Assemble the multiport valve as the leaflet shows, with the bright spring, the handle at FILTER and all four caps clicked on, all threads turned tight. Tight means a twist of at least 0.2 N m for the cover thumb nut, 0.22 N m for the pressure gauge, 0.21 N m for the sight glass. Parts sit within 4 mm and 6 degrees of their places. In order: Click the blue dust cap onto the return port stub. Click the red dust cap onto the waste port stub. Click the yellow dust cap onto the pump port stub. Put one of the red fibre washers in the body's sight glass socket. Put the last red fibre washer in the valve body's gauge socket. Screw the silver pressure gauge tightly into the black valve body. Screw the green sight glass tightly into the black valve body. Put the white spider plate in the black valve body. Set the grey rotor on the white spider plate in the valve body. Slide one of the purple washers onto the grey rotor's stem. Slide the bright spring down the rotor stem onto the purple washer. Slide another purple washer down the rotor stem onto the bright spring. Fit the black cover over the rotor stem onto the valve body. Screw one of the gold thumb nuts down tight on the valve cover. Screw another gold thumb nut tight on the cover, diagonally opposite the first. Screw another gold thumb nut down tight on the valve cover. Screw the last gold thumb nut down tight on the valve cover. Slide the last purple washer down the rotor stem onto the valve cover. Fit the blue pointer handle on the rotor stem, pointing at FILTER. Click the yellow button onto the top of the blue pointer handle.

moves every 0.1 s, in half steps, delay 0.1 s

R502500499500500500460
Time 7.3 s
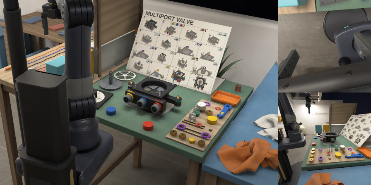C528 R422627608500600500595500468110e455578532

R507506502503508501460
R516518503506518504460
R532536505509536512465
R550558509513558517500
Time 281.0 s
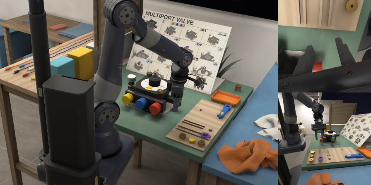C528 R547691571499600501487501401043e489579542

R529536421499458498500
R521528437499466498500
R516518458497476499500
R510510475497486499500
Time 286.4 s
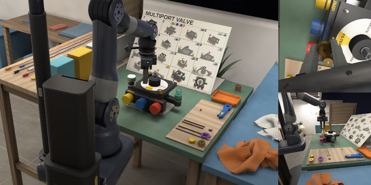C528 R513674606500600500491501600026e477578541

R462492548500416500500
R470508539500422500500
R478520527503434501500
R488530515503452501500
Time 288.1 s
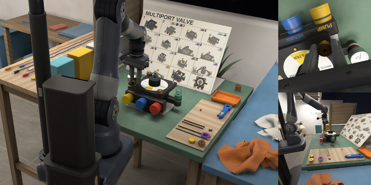C528 R503684619500600500417500556026e480580553

R500514500
R500508500
hold
hold
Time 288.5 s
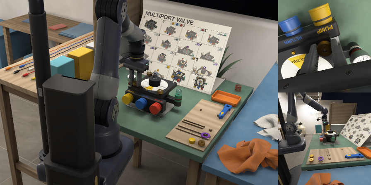C528 R503687619500600500417500556026e480580555

R500502500500546500490
R500502500500594500500
R500502500500612500500
R500502500500614500500
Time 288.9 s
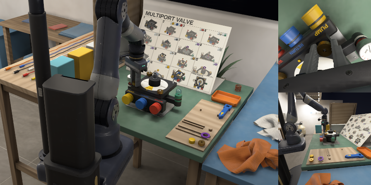C528 R503687619500600500449500586026e480580555

R500502500500614500500
R500502500500612500500
R500502500500614500500
R500502500500614500500
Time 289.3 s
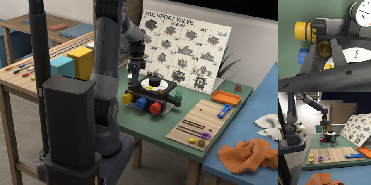C528 R503687619500600500530500595026e480580555

R500502500500614500500
R500502500500614500500
R500502500500614500500
R500502500500614500500
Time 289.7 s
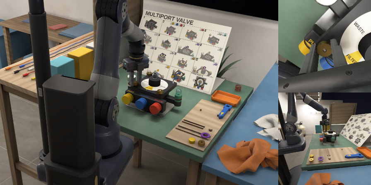C528 R503687619500600500591500540026e480580555

R500502500500612500500
R500502500500612500500
R499502498500614500500
R499502498500616500500
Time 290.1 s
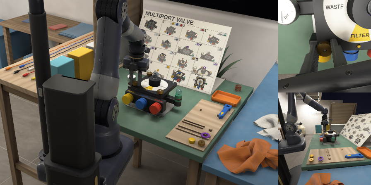C528 R503687619500600500591500459026e481580555

R499502498500614500500
R499502498500614500500
R499502498500614500500
R499502498500614500500
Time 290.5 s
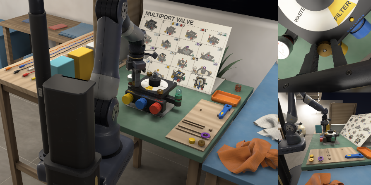C528 R504687619500600500529500404026e481580555

R499502498500614500500
R499502498500614500500
R499502498500612500500
R499502498500612500500
